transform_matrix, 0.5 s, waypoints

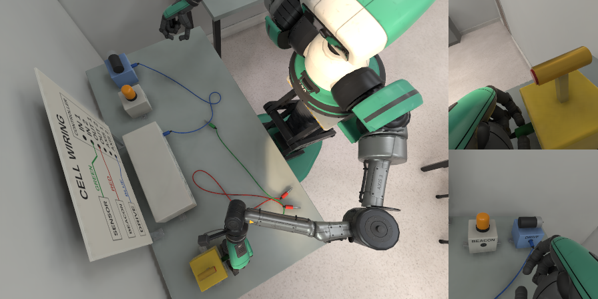R 446 -365 209, 22 30 -93, 82 -57 1, 8, tips 17 31 107, 18 63 108, 6 43 74, -10 40 66, -21 39 60. L 632 354 33, 35 -1 -94, -1 -100 0, 5, tips 16 -32 105, 19 -61 108, 6 -45 63, -10 -43 56, -22 -42 51. Base. Camera 583 254 814, -15 -28 -95, -88 47 0
right matrix: 0.524 0.823 0.219 0.446 0.766 -0.568 0.301 -0.365 0.372 0.010 -0.928 0.209; gripper: 0.008; thumb: 0.017 0.031 0.107; index: 0.018 0.063 0.108; middle: 0.006 0.043 0.074; ring: -0.010 0.040 0.066; little: -0.021 0.039 0.060
left matrix: 0.938 -0.013 0.345 0.632 -0.011 -1.000 -0.007 0.354 0.345 0.003 -0.938 0.033; gripper: 0.005; thumb: 0.016 -0.032 0.105; index: 0.019 -0.061 0.108; middle: 0.006 -0.045 0.063; ring: -0.010 -0.043 0.056; little: -0.022 -0.042 0.051
base: 0.000 0.000 0.000

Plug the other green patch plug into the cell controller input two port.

right thumb: 0.017 0.031 0.106; middle: 0.006 0.044 0.074; little: -0.021 0.039 0.059
left matrix: 0.938 -0.013 0.346 0.582 -0.011 -1.000 -0.008 0.355 0.346 0.003 -0.938 0.094; gripper: 0.007; thumb: 0.017 -0.032 0.106; index: 0.018 -0.063 0.108; middle: 0.006 -0.043 0.070; ring: -0.010 -0.042 0.059; little: -0.022 -0.041 0.054
